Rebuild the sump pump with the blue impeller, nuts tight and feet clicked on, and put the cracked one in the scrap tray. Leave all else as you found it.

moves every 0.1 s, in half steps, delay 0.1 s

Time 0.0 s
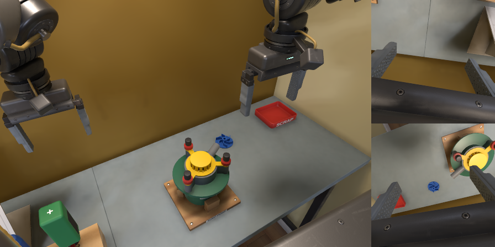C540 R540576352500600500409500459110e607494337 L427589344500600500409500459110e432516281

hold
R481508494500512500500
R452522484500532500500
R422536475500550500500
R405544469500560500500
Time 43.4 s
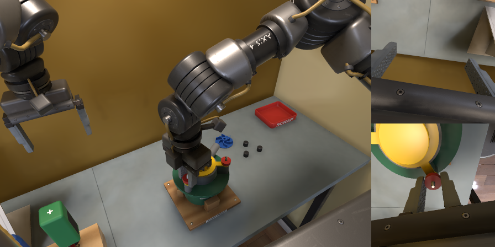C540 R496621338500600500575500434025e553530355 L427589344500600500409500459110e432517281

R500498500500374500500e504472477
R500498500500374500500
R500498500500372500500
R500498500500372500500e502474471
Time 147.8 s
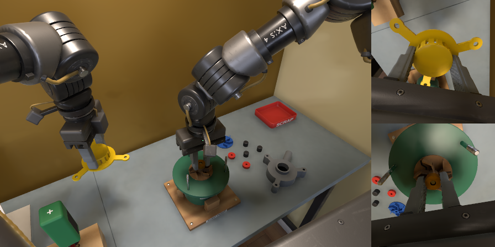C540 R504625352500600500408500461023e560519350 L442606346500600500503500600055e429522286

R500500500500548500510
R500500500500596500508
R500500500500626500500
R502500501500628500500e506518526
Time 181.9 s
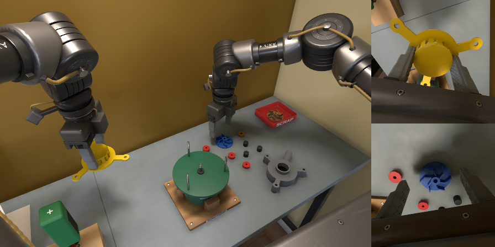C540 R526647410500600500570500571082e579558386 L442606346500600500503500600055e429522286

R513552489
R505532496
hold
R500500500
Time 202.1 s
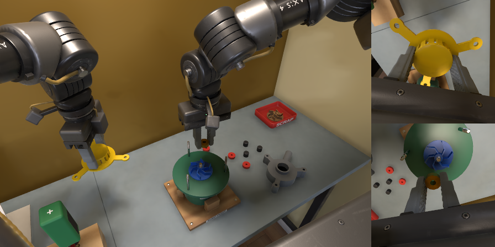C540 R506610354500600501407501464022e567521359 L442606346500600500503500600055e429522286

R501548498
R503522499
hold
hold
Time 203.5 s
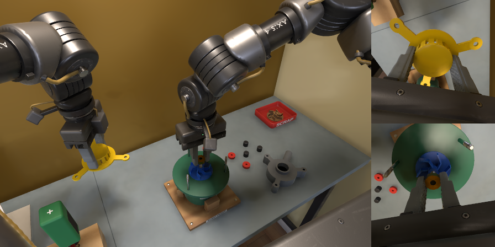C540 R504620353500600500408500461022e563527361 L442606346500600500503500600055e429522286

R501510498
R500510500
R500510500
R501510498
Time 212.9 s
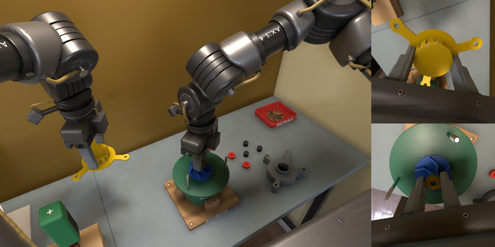C540 R504624352500600500557500582024e562532364 L442606346500600500503500600055e429522286

R502500497500628500500
R502500497500628500500
R500500496498630499500e499510506
R500500496498628499500e500502500
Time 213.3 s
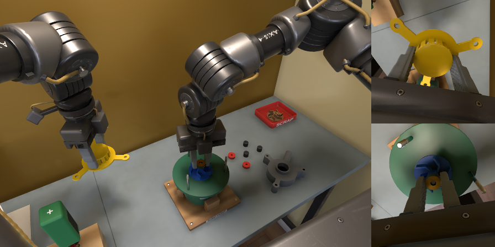C540 R504624353500600500600500509024e562536368 L442606346500600500503500600055e429522286

R500500496500626500500e499498497
R499500497500628500500e500502500
R499500497500628500500e498498499
R499500497500626500500e499496497
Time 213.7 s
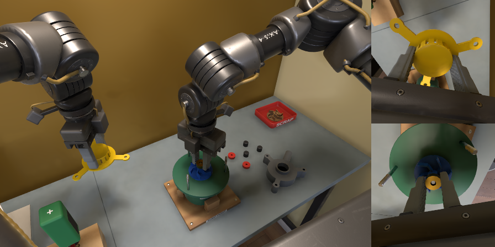C540 R505624353500600500571500430024e562537368 L442606346500600500503500600055e429522286

R497500496500628500500e499502502
R497500496500630500500e501498498
R497500498500628500500
R498500499500620500500e501512507
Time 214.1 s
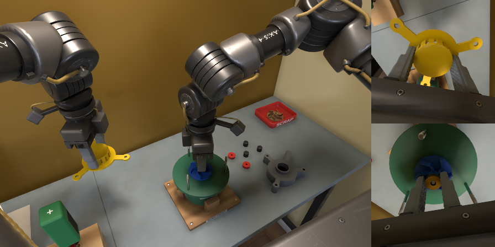C540 R505624352500600500492500400024e562537368 L442606346500600500503500600055e429522286

R498500499499580502500
hold
hold
hold
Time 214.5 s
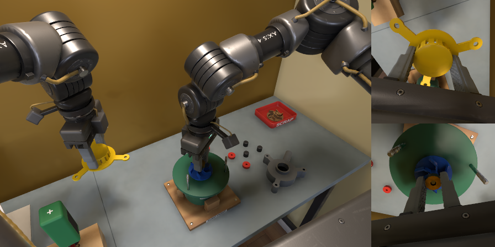C540 R505624352500600500448500414024e562538369 L442606346500600500503500600055e429522286

R498500499499452502510
R498500499499404502508
R498500499500372500500e502474485
R498500499500370500500
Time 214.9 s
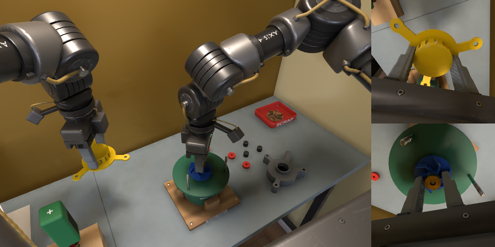C540 R504624352500600500486500401033e562537368 L442606346500600500503500600055e429522286

R500500500500372500500e502470480
R500500500499372502500
R502500501499372502500
R500498500500372500500e500474479
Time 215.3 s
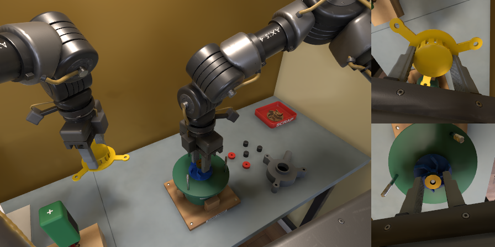C540 R504624352500600500567500426032e562532364 L442606346500600500503500600055e429522286

R500498500500372500500
R501498498500372500500
R501500498500370500500e499474477
R502500501501372503500
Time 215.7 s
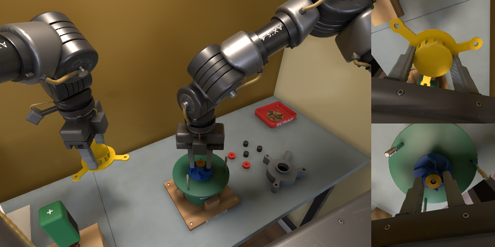C540 R504624352500600500600499492032e562527361 L442606346500600500503500600055e429522286

R500500500499374502500
R500500500500372500500e497476473
R500500500500372500500
R500498500502372501500e498486483
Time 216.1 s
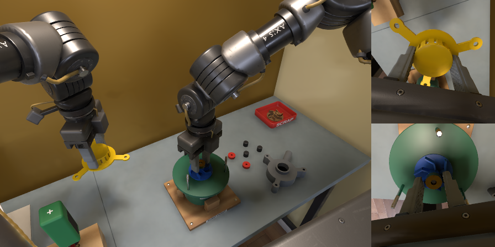C540 R504624352500600500562500579032e561523356 L442606346500600500503500600055e429522286

R501500498500372500500
R502500501500372500500e501498498
R502500501500374500500
R500500500499372502500e502502505
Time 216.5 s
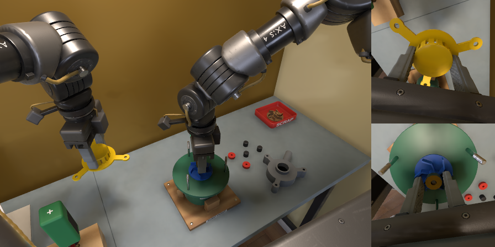C540 R504624352500600500480500598032e560521353 L442606346500600500503500600055e429522286

R500500500500372500500e500502504
R500498500500372500500e502504505
R500500500500372500500e501502503
R500500500500372500500
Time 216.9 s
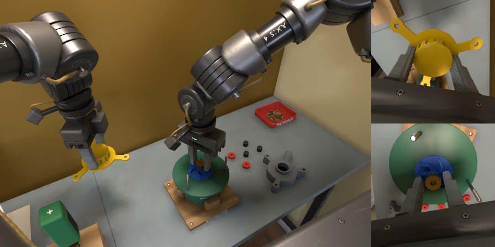C540 R504624352500600500412500548032e561521353 L442606346500600500503500600055e429522286

R500500500500372500500
R501498498500380500500
R501498498500422500500
R500500500500464500500
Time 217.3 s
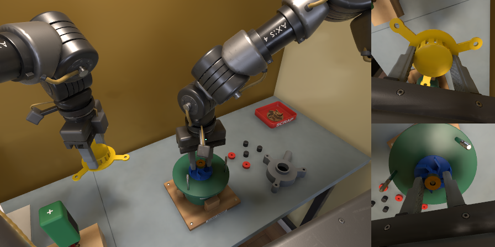C540 R504624352500600500405500467032e560519350 L442606346500600500503500600055e429522286

hold
hold
hold
R500498500500550500469
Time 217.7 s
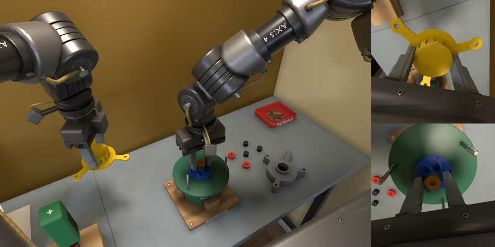C540 R504624352500600500408500460032e560518349 L442606346500600500503500600055e429522286

R500498500500598500500
R500500500500626500500
R502502501500626500500
R500502500500628500500
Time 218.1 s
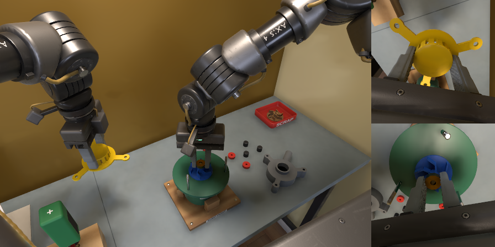C540 R504624352500600500402500522023e561521353 L442606346500600500503500600055e429522286

R500502500500628500500
R500502500500628500500
R500500500500628500500
R501500498500628500500e503522520
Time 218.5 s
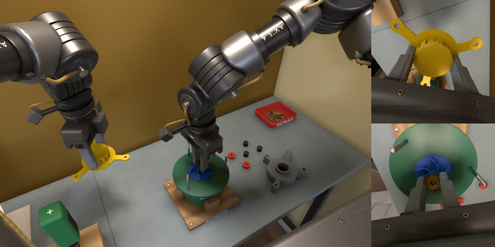C540 R504624352500600500454500589022e562526359 L442606346500600500503500600055e429522286

R501500498500628500500
R501500498500630500500
R501502498500626500500
R501502498500628500500e499524518
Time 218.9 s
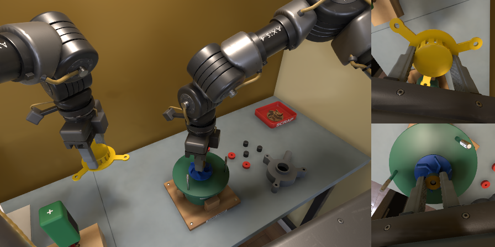C540 R504624352500600500538500592022e562530363 L442606346500600500503500600055e429522286

R501502498500628500500
R501502498500628500500
R501502498500628500500
R501502498500628500500e499510506
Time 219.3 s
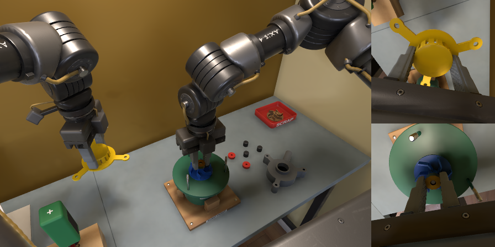C540 R504624352500600500595500530022e562535367 L442606346500600500503500600055e429522286

R499502497500628500500e500500500
R499502497500628500500e499498497
R499502497500628500500e500502500
R499502497500628500500e501504503
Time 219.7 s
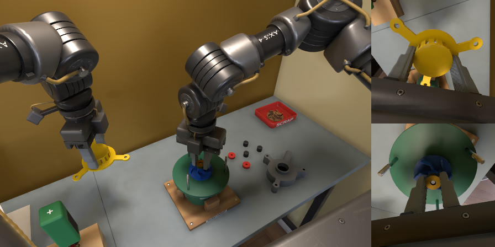C540 R504624352500600500585500447022e562537368 L442606346500600500503500600055e429522286

R499502497500628500500e500500500
R499502497500630500500
R499502497499628502500e500498500
R498502499499628502500
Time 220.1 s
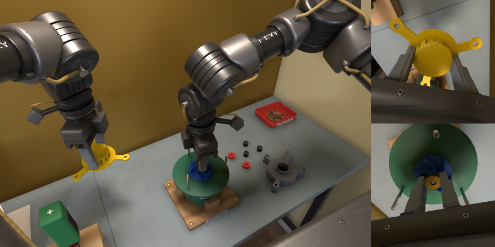C540 R505624352500600500514500401022e562537368 L442606346500600500503500600055e429522286

R498502499499620502500e500506504
R498500499500578500500
R498500499500536500500
hold
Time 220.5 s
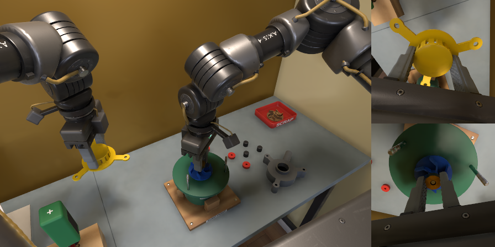C540 R504624352500600500449500414022e562538368 L442606346500600500503500600055e429522286

hold
hold
R498500499500450500510
R498500499500402500509
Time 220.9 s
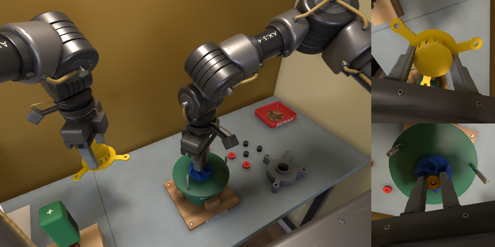C540 R504624352500600500449500414022e562538368 L442606346500600500503500600055e429522286

R498500499500372500500e503476486
R500500500500370500500
R502500501500372500500
R502500501500372500500e501472482
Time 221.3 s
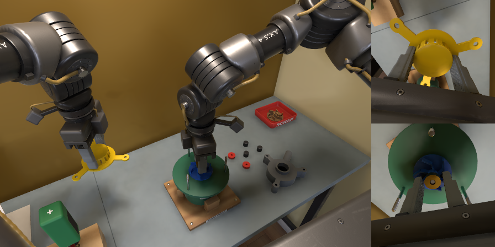C540 R504625352500600500530500405031e562535366 L442606346500600500503500600055e429522286

R500500500500372500500
R501498498500370500500
R501500498500370500500e501474478
R500500500500372500500
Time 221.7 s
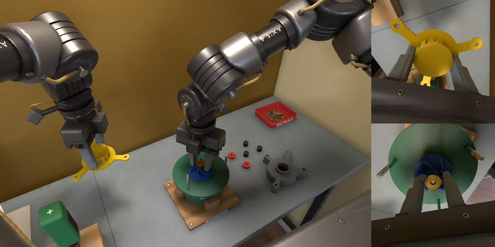C540 R504625352500600500592500462031e562530363 L442606346500600500503500600055e429522286

R500498500500372500500
R500498500499374502500
R500500500499372502500e499474474
R500500500500372500500
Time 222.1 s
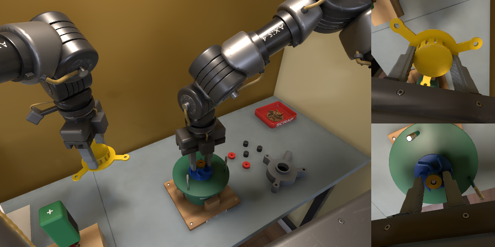C540 R504625352500600500589500546031e561525358 L442606346500600500503500600055e429522286

R500498500502372501500
R500500500500372500500e500490488
R503500499500372500500
R502500501500372500500e501500503
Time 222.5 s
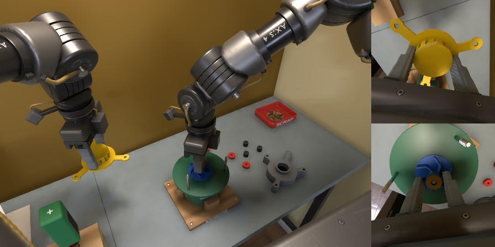C540 R504625352500600500522500598031e561521353 L442606346500600500503500600055e429522286

R500498500500372500500e502502505
R500500500500372500500e502504505
R500500500500372500500e501502503
R500500500500380500500
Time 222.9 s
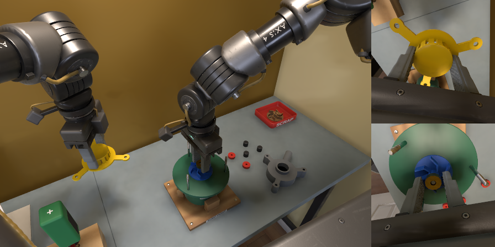C540 R504625352500600500439500579031e561521353 L442606346500600500503500600055e429522286

R500500500500420500500
R501500498500464500500
R501500498
hold
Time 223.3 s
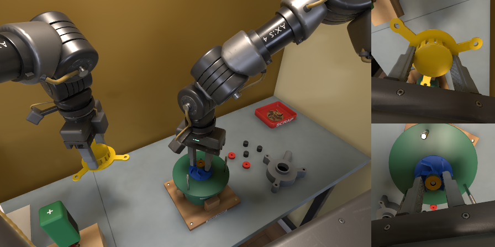C540 R504625352500600500410500543031e560520352 L442606346500600500503500600055e429522286

hold
hold
R500500500500546500469
R500500500500590500500
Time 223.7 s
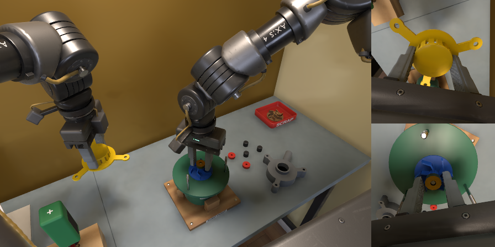C540 R504625352500600500411500545031e560520353 L442606346500600500503500600055e429522286

R500500500500614500500
R502500501500616500500
R502500501500618500500
R503500499500618500500
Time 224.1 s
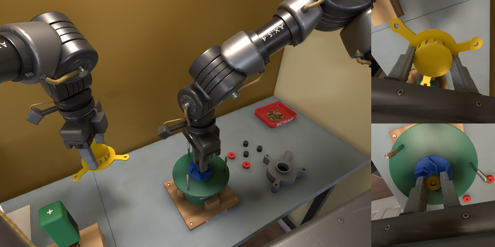C540 R504625352500600500466500594024e561524357 L442606346500600500503500600055e429522286

R503500499500618500500
R501500498500618500500
R501500498500618500500e502520517
R501500498500616500500
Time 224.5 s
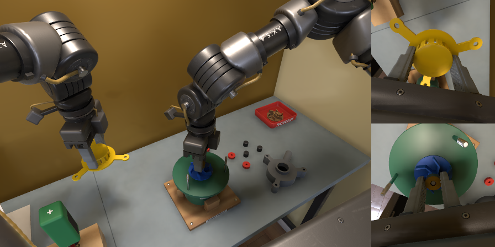C540 R504625352500600500544500590024e562529362 L442606346500600500503500600055e429522286

R501500498500618500500
R502500497500618500500
R502500497498618499500e501520514
R502500497498616499500
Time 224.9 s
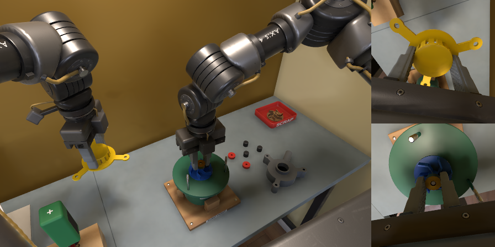C540 R504625353500600501595500531024e562533366 L442606346500600500503500600055e429522286

R500500496500616500500
R499500497500618500500e500512509
R499500497499618502500e501502503
R499500497499618502500
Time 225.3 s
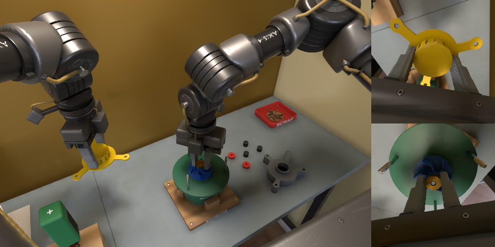C540 R505625353500600500589500454024e562537368 L442606346500600500503500600055e429522286

R499500497499620502500e502500501
R502500501500470500500e499496497
R502500501501422498500
hold
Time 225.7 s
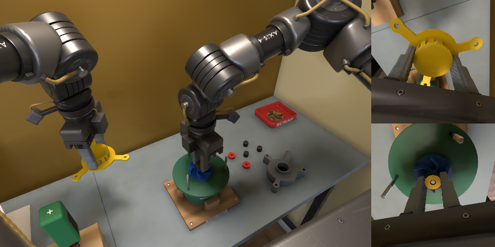C540 R504625352500600500557500418023e562537368 L442606346500600500503500600055e429522286

hold
hold
R502500501500528500500
R502500501500552500500
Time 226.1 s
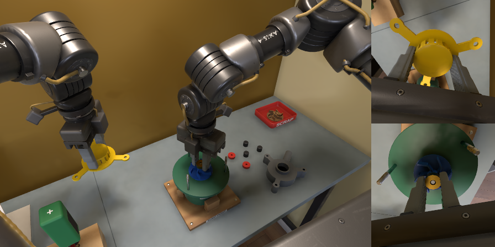C540 R504625352500600500580500440022e562537368 L442606346500600500503500600055e429522286

R502500501500546500500
hold
R502500501500504500500
hold
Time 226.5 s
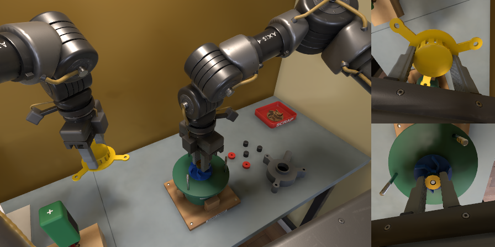C540 R504625352500600500563500422022e562538369 L442606346500600500503500600055e429522286

hold
R502500501500530500500e501488494
R502500501500554500500
R502500501500546500500e502494497
hold
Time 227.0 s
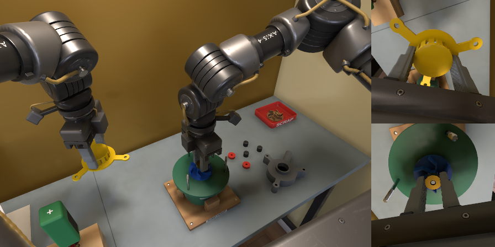C540 R504625352500600500545500411022e562537368 L442606346500600500503500600055e429522286

R500500500500506500500
hold
hold
R500500500500502500513
hold
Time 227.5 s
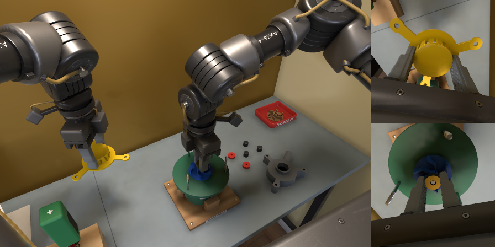C540 R504625352500600500542500409022e562537368 L442606346500600500503500600055e429522286

hold
R500500500500502500500
R500478500
R500442500
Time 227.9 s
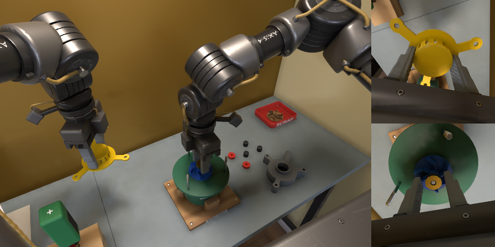C540 R504625352500600500541500409035e562537368 L442606346500600500503500600055e429522286

R511412501500498500500e531426469
R528406507500494500500e546418471
R558426515500490500500e568436493
R591462526500484500500e591466526
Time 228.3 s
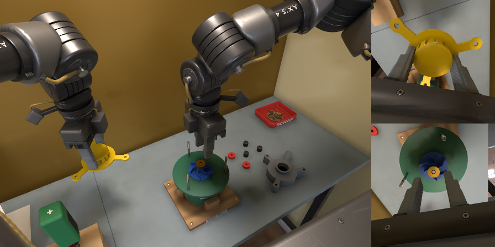C540 R508609353500600500543500410035e567526363 L442606346500600500503500600055e429522286

R613490536500478500500e605484541
R618500539498476499500e613490541
R618500535498476499500
R618500532500478500500
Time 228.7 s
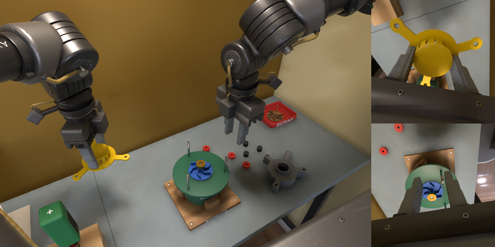C540 R529606360500600500555500417035e587521369 L442606346500600500503500600055e429522286

R618500535501476498500
R620500536501476498500
R617508536499476497500e614510509
R614524534500476500500e612520508
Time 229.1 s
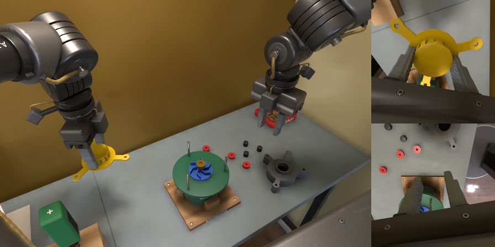C540 R552606366500600500568500427035e610521374 L442606346500600500503500600055e429522286

R598550530500476500500e591536514
R573582521501476498500
R543606513499480497500
R518618505501484498500
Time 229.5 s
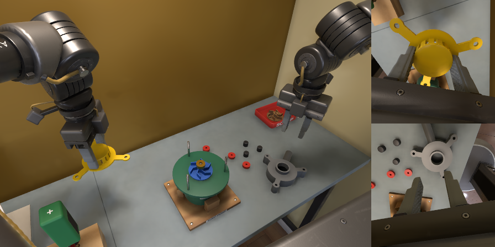C540 R570618371500600500579500439035e629528377 L442606346500600500503500600055e429522286

R503610502500486500500
R501596498500488500500e474560534
R500564500
R500532500
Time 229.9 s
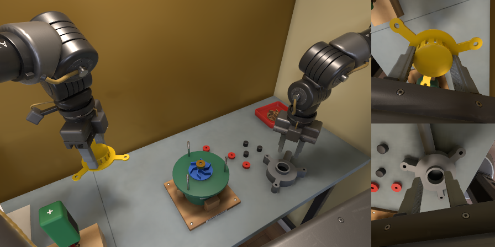C540 R571639372500600499585499447035e626543386 L442606346500600500503500600055e429522286

hold
hold
R501498498500498500500
hold
hold
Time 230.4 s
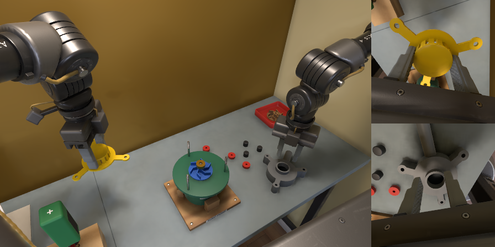C540 R571641372500600500585500447035e624545387 L442606346500600500503500600055e429522286

R497502496500500500540
R495506493500500500540
R494510490500500500540
R494510490500500500540
